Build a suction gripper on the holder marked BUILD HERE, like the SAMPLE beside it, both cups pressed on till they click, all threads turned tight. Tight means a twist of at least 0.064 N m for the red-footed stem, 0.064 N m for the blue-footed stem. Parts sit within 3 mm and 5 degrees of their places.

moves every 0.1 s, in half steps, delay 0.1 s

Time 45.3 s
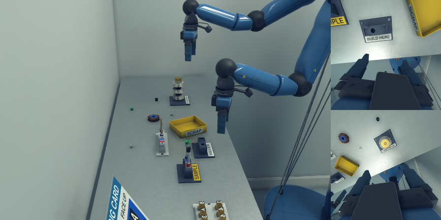C525 R525626665500600500526500597094e603586675 L550663556500600500526500597094e625627575

hold
R508498501501500504500
R518498500503500508500
R534512500502500514500
R552532502504500519500 L502498500
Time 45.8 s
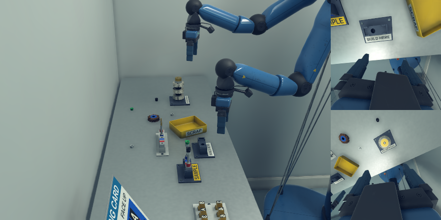C525 R528626665496600501526500597094e605590675 L550663556500600500526500597094e625627575

R564552504504500515500
R568560502503500506500
R568566502500500498500
R564568500497500490500
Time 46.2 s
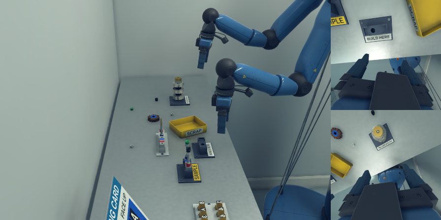C525 R542638666487599504526500597094e620608676 L550663556500600500526500597094e625627575

R555562499496500483500
R542552499496500483500
R530540500496500487500
R520528500497500492500
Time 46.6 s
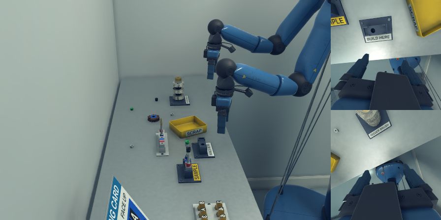C525 R553650665497600501526500597094e629616677 L550663556500600500526500597094e625627575

R510516501
R504506500
hold
hold
R500498500 L500498500
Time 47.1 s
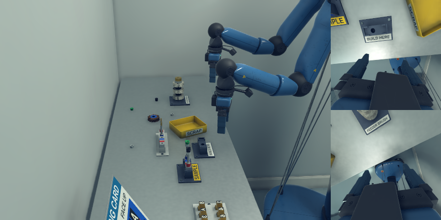C525 R555654666500600500526500597094e631617678 L550663556500600500526500597094e625627575

R500486500e498488500 L500488500e500488500
R500470500e498470500 L500470500e500470500
R500458500e498458500 L500458500e500458500
R502456500e500456500 L502454500e500458500
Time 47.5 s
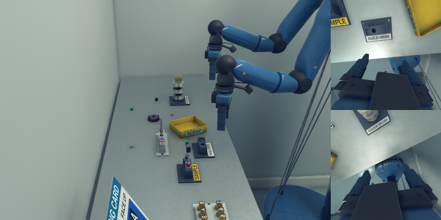C525 R554649666500600500526500597094e631614678 L550659556500600500526500597094e624625575

R502458500e500458500 L502458500e502458500
R502472500e500468500 L500472500e502468500
R500490500 L500490500
hold
